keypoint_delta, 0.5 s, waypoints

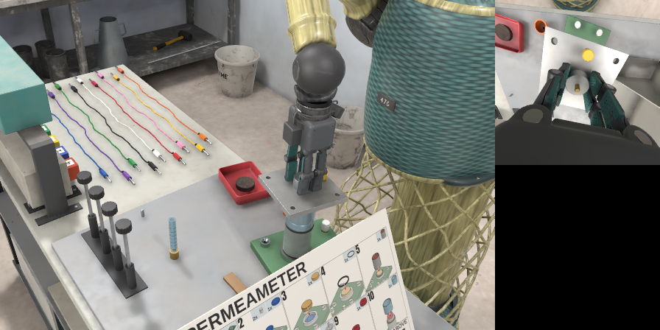R 132 598 784, -1 100 0, 43 1 -90, 35. Base. Camera 840, 2 59 81, 100 -4 0

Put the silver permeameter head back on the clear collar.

R505520498502500492495500506 B500500500
